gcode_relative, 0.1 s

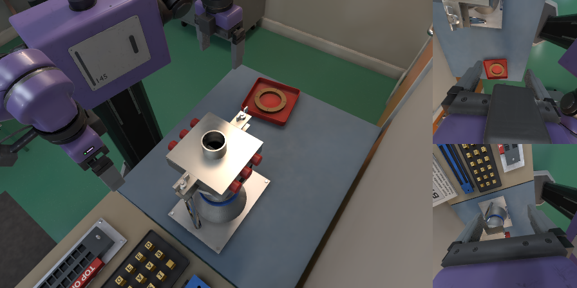R 452 -193 366, 0 0 -100, -99 -12 0, 94. L 369 178 366, 0 0 -100, -99 -13 0, 94. Base. Camera 805 -171 823, -45 31 -84, 65 76 -6

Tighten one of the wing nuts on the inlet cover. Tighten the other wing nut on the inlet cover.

M2
